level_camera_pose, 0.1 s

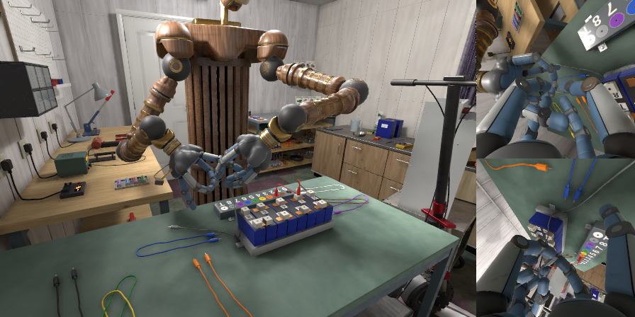R -80 355 711, 70 71 -11, 20 -4 98, 6, tips 0 -13 162, 116 0 177, 0 13 162, -116 0 177. L -40 308 703, -70 71 12, 61 50 61, 30, tips 0 25 179, 25 0 179, 0 -25 179, -25 0 179. Base. Camera 529, 0 33 94, 100 -1 0
R480589428570571489520496598006t500500500i500500500m500500500r500500500 L490577426430571512561550561030t500500500i500500500m500500500r500500500 B500500500

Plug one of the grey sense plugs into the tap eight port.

R485584427570571488520497598000t500509494m500487490 Li501500500
